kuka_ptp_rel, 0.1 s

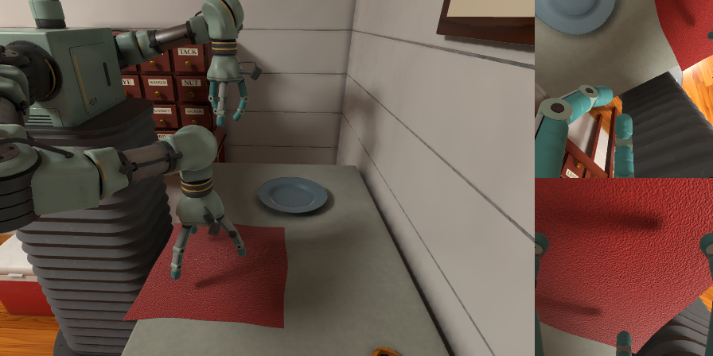R joints 73 58 -87 115 -134 100 25, 427 -298 46, -1 0 -100, -100 -2 1, 142, tips 0 -82 147, 71 41 147, -71 41 147. L joints 104 9 -86 93 -115 116 -43, 452 -34 268, 0 0 -100, 0 -100 0, 86, tips 0 112 126, 18 -11 149, -18 -10 149. Torso joints 414. Camera 584 -812 500, -3 88 -47, 100 4 1

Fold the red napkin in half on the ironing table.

L: GRIP(74.3)
